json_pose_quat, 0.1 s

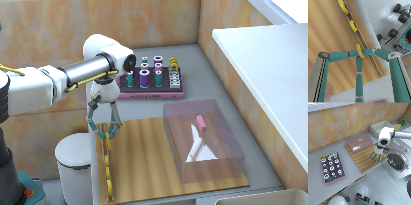R 219 -488 913, 1 1 -100, 4 100 1, 8, tips 0 -9 199, 11 6 200, -9 4 199. Base. Camera -328 -1226 1678, 58 57 -58, 71 -71 0
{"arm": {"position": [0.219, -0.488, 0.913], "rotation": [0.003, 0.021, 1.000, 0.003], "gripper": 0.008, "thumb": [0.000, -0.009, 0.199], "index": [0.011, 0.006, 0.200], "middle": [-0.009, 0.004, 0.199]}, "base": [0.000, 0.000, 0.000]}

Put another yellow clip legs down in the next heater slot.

{"arm": {"position": [0.280, -0.469, 0.936], "rotation": [0.009, -0.070, 0.997, 0.010], "gripper": 0.000, "thumb": [0.000, -0.006, 0.198], "index": [0.002, 0.001, 0.197], "middle": [-0.004, 0.004, 0.198]}}
